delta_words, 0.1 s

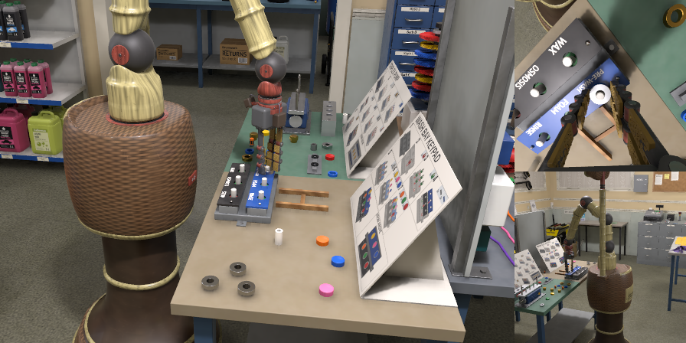R 42 609 1310, 0 100 0, 71 0 71, 34. Base. Camera 1498, 1 43 90, 100 -2 0

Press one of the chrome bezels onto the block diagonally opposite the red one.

R down 8 away 1 tipaway 0 close 33 B500500500
